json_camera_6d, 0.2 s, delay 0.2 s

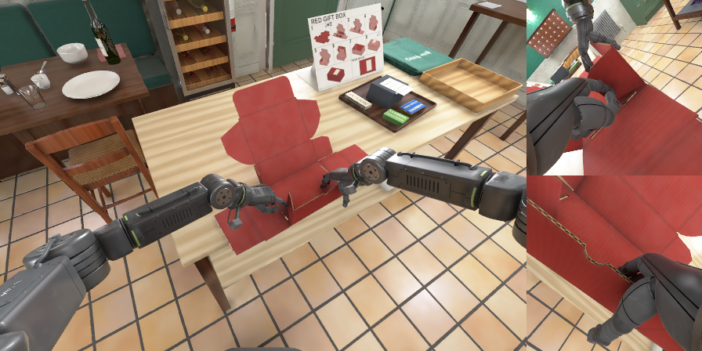R 217 59 750, 2 75 66, -52 -56 64, 81, tips 13 -6 103, 18 88 105, 3 89 105, -11 90 102, -23 87 86. L 16 103 719, 19 56 81, -90 42 -9, 0, tips 28 -65 80, 24 -92 102, 4 -34 54, -9 -32 50, -18 -32 46. Base. Head 0 50. Camera 1418, 0 -64 -77
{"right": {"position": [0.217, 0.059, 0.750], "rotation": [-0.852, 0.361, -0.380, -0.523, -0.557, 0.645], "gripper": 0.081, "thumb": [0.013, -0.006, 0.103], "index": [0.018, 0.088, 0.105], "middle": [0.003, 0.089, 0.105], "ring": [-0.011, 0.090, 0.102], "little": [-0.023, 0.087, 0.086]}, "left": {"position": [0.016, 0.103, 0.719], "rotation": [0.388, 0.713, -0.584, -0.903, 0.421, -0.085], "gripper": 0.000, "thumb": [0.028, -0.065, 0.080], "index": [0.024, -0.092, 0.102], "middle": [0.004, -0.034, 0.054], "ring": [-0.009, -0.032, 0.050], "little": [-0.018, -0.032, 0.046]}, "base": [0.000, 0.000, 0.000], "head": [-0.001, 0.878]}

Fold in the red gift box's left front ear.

{"right": {"position": [0.219, 0.067, 0.754], "rotation": [-0.854, 0.353, -0.381, -0.519, -0.536, 0.666], "gripper": 0.067, "thumb": [0.013, -0.007, 0.103], "index": [0.018, 0.089, 0.105], "middle": [0.004, 0.077, 0.107], "ring": [-0.011, 0.090, 0.102], "little": [-0.023, 0.088, 0.086]}, "left": {"position": [0.041, 0.096, 0.721], "rotation": [0.274, 0.743, -0.610, -0.948, 0.315, -0.042], "gripper": 0.000, "thumb": [0.028, -0.065, 0.080], "index": [0.024, -0.094, 0.101], "middle": [0.004, -0.034, 0.054], "ring": [-0.009, -0.032, 0.050], "little": [-0.018, -0.031, 0.046]}, "base": [0.000, 0.000, 0.000], "head": [-0.001, 0.878]}
